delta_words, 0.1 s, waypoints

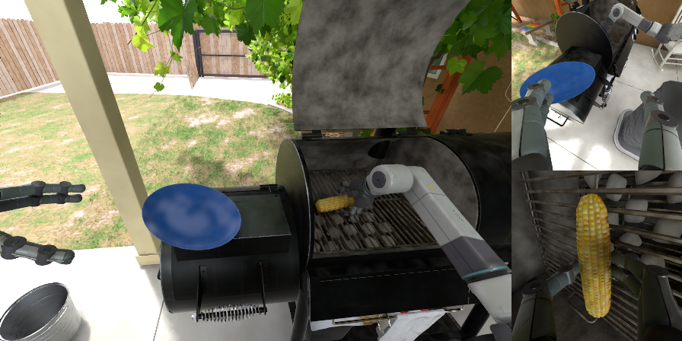R 324 517 600, -16 82 55, 22 57 -79, 40, tips 0 -30 145, 12 27 146, -12 27 146. L -294 251 244, 74 52 43, 49 3 -87, 126, tips 0 74 146, 12 -73 147, -12 -73 147. Camera 1461, 1 54 84, 100 -1 0

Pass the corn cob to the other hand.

R up 15 near 3 tipaway 0 close 15t500526491i500481494m500481494 L right 8 down 1 away 5 tipaway 0 close 16t500488500i500512500m500512500
